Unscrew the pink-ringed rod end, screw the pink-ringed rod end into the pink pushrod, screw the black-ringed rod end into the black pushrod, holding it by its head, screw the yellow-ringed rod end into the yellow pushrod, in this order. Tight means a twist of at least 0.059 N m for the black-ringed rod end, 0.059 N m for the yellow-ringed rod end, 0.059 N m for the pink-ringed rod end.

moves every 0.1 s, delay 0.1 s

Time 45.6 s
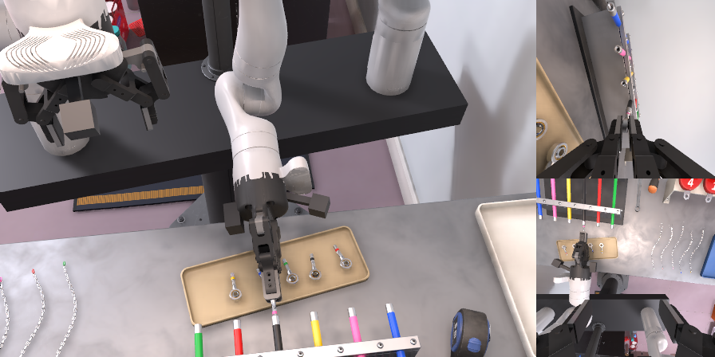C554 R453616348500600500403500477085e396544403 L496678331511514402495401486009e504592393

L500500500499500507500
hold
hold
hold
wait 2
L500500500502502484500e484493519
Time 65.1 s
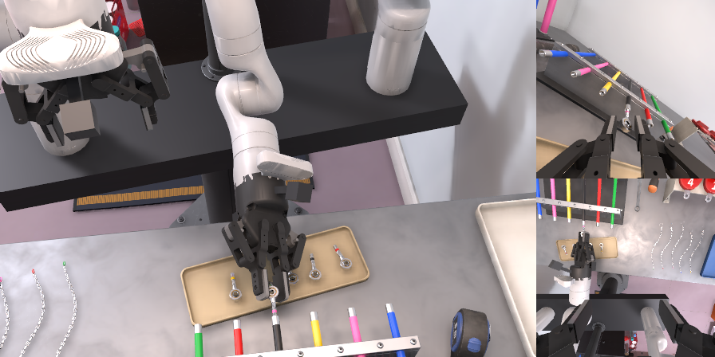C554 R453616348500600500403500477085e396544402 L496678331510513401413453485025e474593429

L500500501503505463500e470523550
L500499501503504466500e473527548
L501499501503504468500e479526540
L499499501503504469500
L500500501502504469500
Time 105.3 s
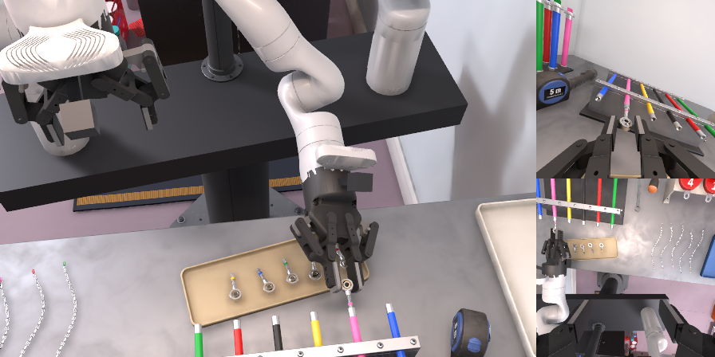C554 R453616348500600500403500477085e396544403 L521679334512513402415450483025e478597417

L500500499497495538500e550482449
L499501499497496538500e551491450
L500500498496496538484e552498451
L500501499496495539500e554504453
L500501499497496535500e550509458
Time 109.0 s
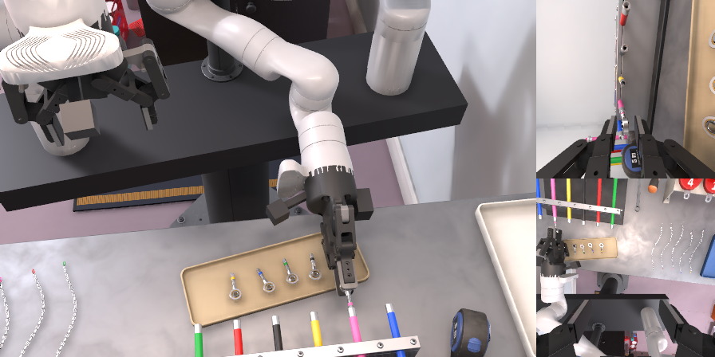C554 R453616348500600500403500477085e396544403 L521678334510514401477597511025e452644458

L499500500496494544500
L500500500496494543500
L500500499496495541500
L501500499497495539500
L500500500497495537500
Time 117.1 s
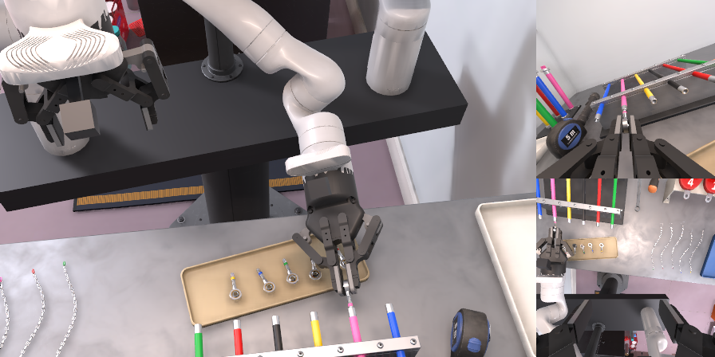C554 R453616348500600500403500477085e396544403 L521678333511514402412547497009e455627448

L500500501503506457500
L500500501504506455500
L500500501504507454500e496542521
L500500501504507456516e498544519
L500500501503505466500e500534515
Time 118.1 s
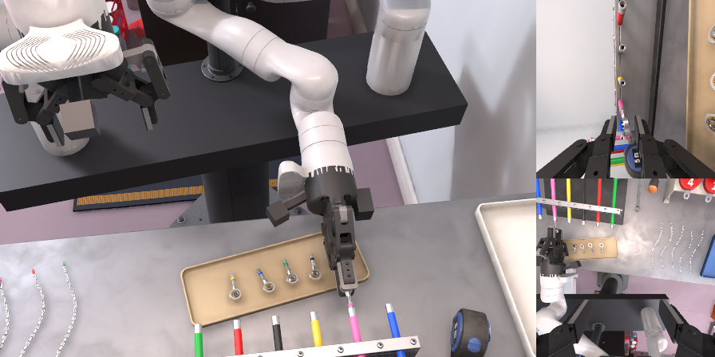C554 R453616348500600500403500477085e396544403 L521678333510514402498599514025e453654461

hold
L500500500
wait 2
L500500500498497519500
L500500500497495538500
L500500500496494544500
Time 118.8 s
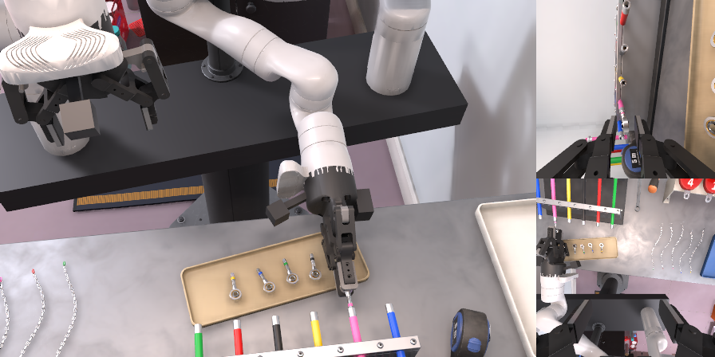C554 R453616348500600500403500477085e396544403 L521678333510514401478597511025e452646458

L501500500496493544500
L499500499496494543500
L500500499496494541500
L501500500497495539500
L500500500497495538500
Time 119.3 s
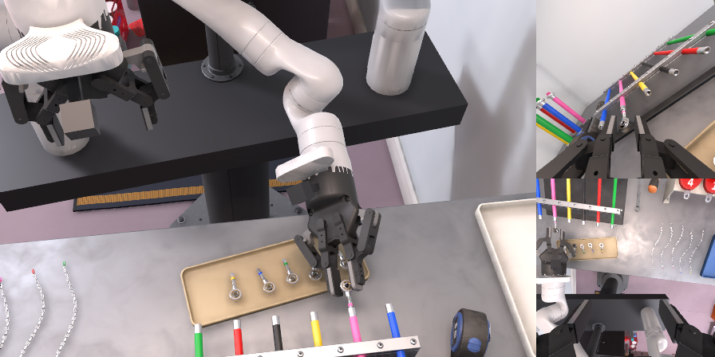C554 R453616348500600500403500477085e396544403 L521678333510514401413549497025e456625447

L501500500497495538500
L499500500497495537500
L501500500497494537500e522462465
L499501499497495538500e534454451
L501500499497495539500e542457445
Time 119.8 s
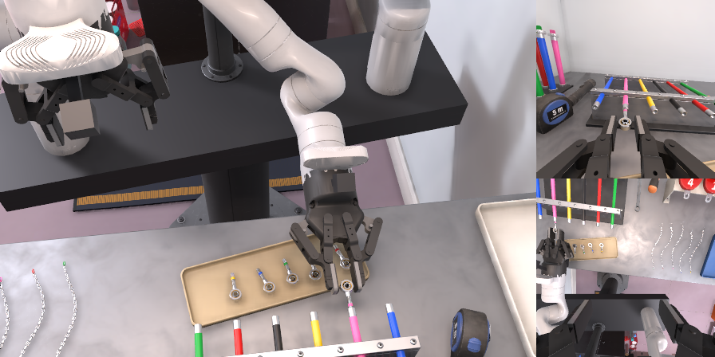C554 R453616348500600500403500477085e396544403 L521678334511514402404477486025e468605429

L500499499496495539500e546465445
L500499499496495539500e548473447
L500500498497495538500e550481449
L500501498497495538500e551488450
L500501499497495538484e553496451
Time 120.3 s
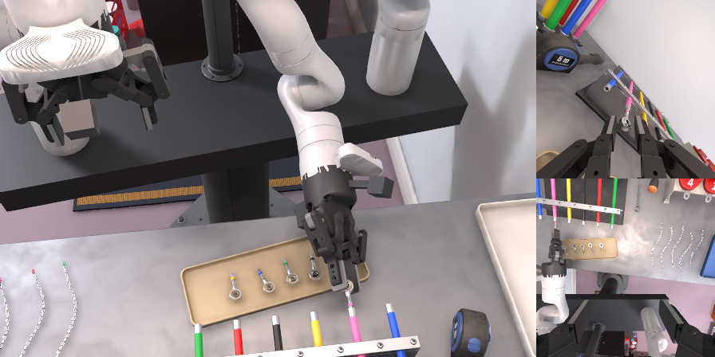C554 R453616348500600500403500477085e396544403 L521678333512514402447417482025e494591402

L500501499496496538500e554503453
L500500499497497533500e547507460
L501502499500500506500e509503492
L500502500502504477500e467498525
L498501500503506465500e448499542
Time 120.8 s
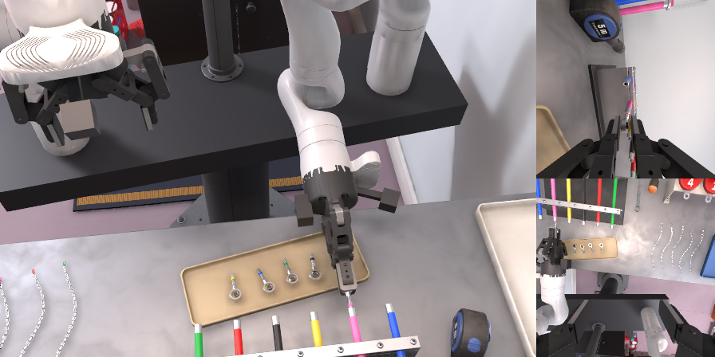C554 R453616348500600500403500477085e396544403 L521678333511514402485402485009e504592393

L498501500504506463497e445503549
L498501501504505462500e446509551
L499501501504505462500e448517552
L499502501504505462500e449526554
L499502501504505461500e451535555
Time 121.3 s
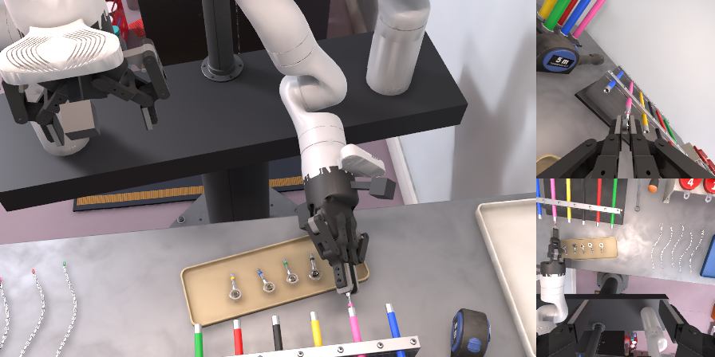C554 R453616348500600500403500477085e396544403 L521678333510514402425436483009e476598419

L499502501504506461500e454544557
L499502501504506461500e458554556
L499502501503505460500e469551547
L499502501503505461500e480542533
L500502501503505461500
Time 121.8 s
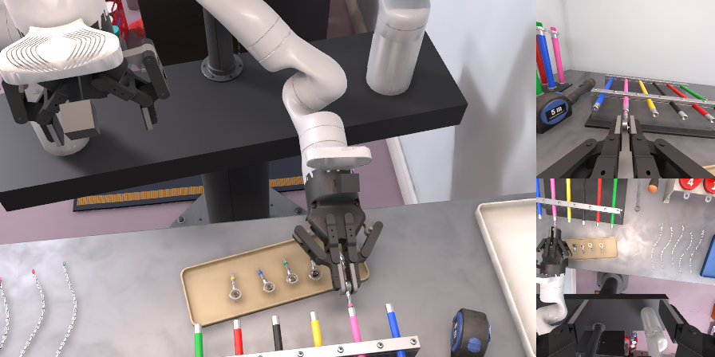C554 R453616348500600500403500477085e396544403 L521678333510514401401503490009e458621444

L500502501503505460500
L500502501504506459500
L501502501504506457500
L501502501504506456500e494543521
L501502501504506455500e496544521
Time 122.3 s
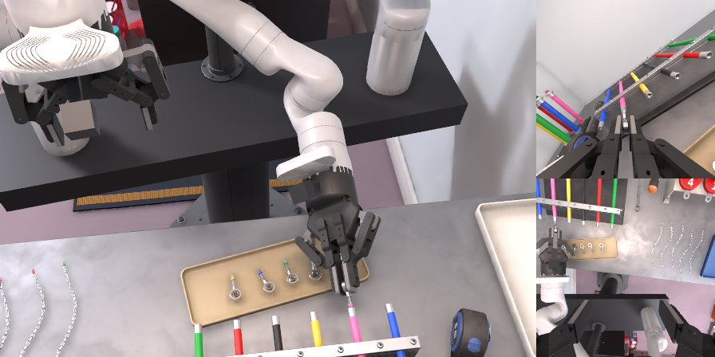C554 R453616348500600500403500477085e396544403 L521678333510514401430571503009e453639455

L501502501504506453500e498544519
L502501501504506458516e500540515
L502501501503504469500e501522507
L502501501502503480500e500505501
L502500501501501490500e500500499
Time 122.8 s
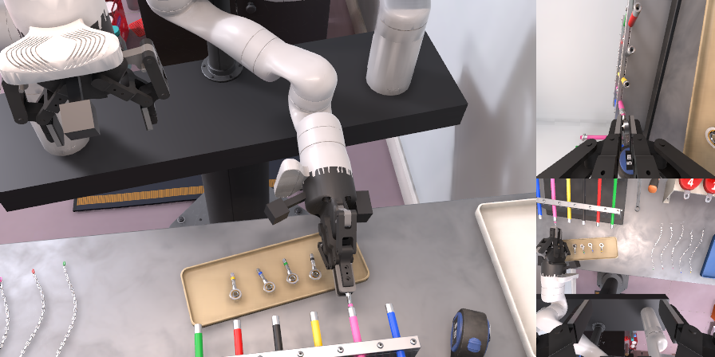C554 R453616348500600500403500477085e396544403 L521678333510514401493599513011e452654461

L500499500e500499499
Le500499500
hold
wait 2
L500500500499498519500
L500500500497495538500
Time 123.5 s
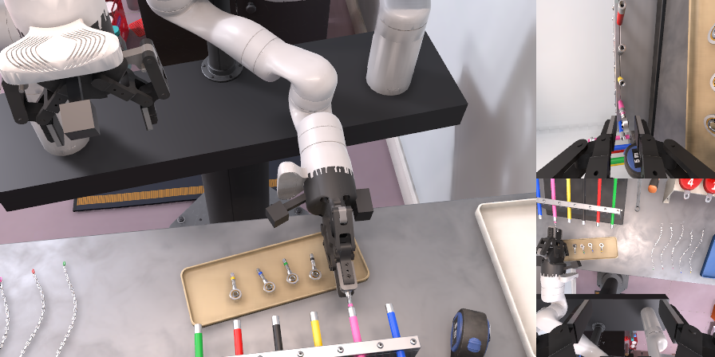C554 R453616348500600500403500477085e396544403 L521678333510514402494599513025e452650459

L501500500496493544500e501463484
L499500500496494544500e503464483
L500500499496494542500
L500500500496494541500e509458475
L500500500497495539500e511460474
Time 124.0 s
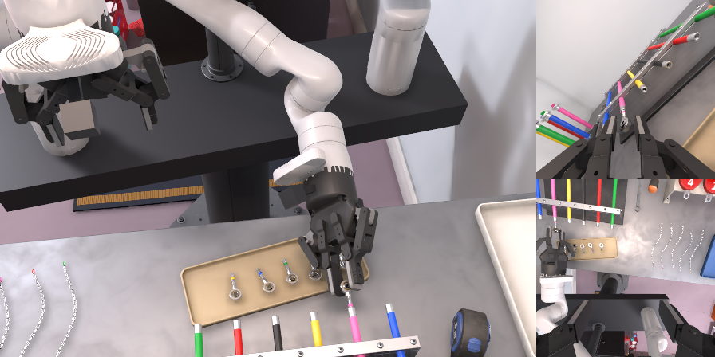C554 R453616348500600500403500477085e396544403 L521678333510514401422562500025e455628449

L501499499497495537500
L501500499497495537500
L500501500497495537500e520463467
L500501500497495536500e530454456
L500500499497495537500e538455449
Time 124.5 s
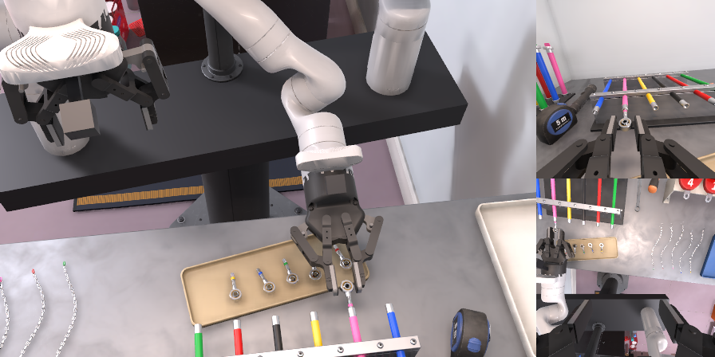C554 R453616348500600500403500477085e396544403 L521678333511514402401493488025e465608432

L500500499497495539500e544460446
L500500499496495540500e548468445
L500500499496495539500e549477447
L500500499497495538500e551484450
L500500498497495538500e552491452
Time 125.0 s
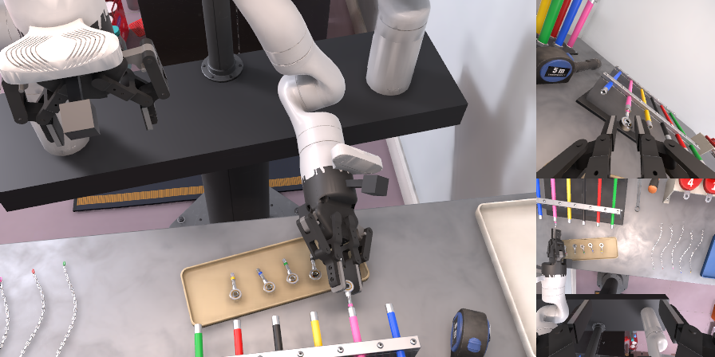C554 R453616348500600500403500477085e396544403 L521678334511514402434427482025e492592404

L499500498496496538484e553499453
L499501499496496538500e554507453
L500502499497496535500e551512459
L501502499499500509500e513504489
L500502499502504480500e470496522
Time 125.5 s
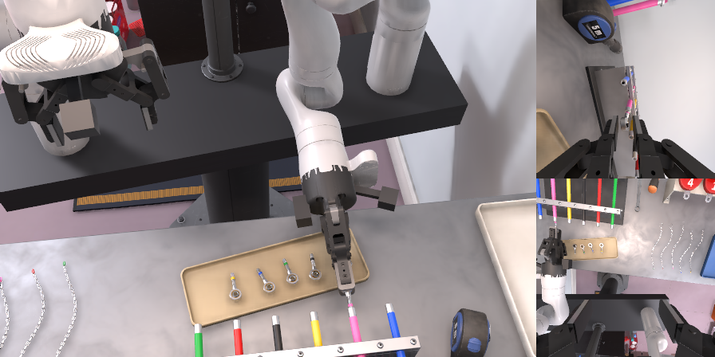C554 R453616348500600500403500477085e396544403 L521678333512514402495401485009e513593386

L499501500503506466500e449494540
L499501500503506462500e445499546
L499501500504505462500e446505548
L499501500504505462500e447511551
L499501501504505462500e448519553
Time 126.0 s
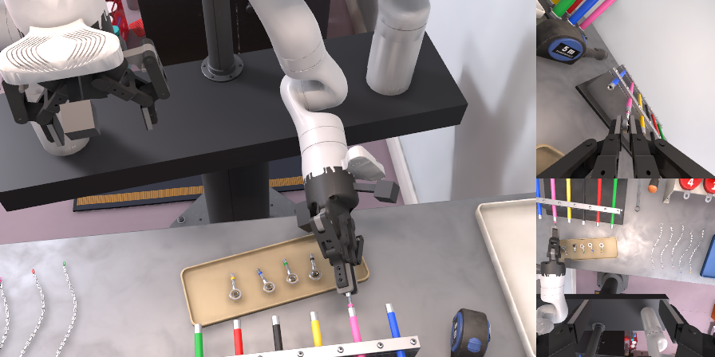C554 R453616348500600500403500477085e396544403 L521678333510514401436425483009e485594410

L499501501504505461500e450528554
L499502501503505461500e452537556
L499502501503505461500e455548558
L500501501504505460500e460556558
L500500502504505460500e471551547
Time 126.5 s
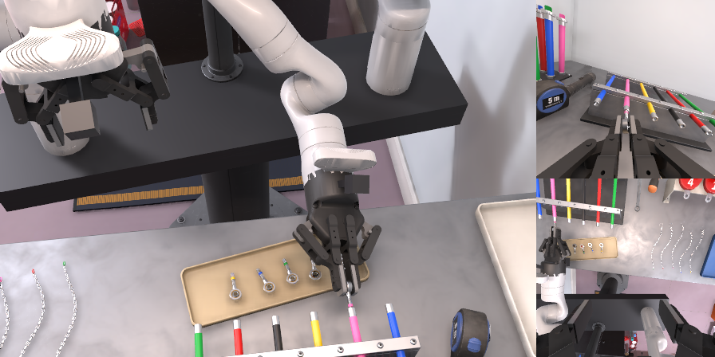C554 R453616348500600500403500477085e396544403 L521678333510514401402487488009e461615438

L500500502503506460500e482541533
L500500502503506459500e487536526
L500500502503506459500e490536525
L500500502503506458500e492538524
L500500502504506456500e493540524
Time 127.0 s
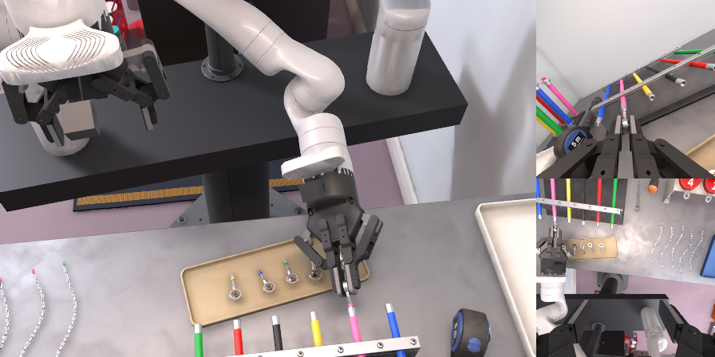C554 R453617348500600500403500477085e396544403 L521678333510514402419559500009e454635451

L500500502504506455500e495542523
L500500502504507454500
L499500502503506458516
L499500502502504468500e500523511
L499500501502503480500e500506504
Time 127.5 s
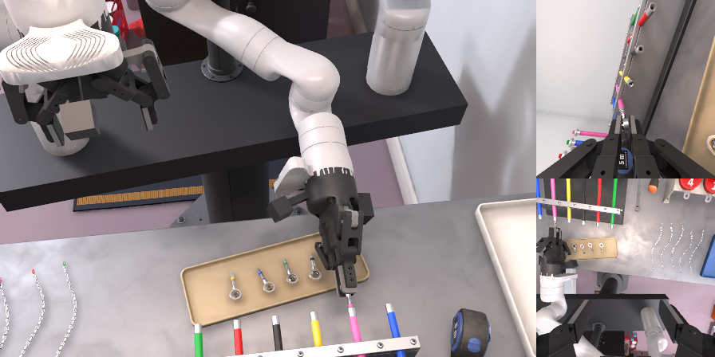C554 R453616348500600500403500477085e396544403 L521678333511514402486598512009e452653460

L499500501501502491500e500500501
hold
hold
L501500500
hold
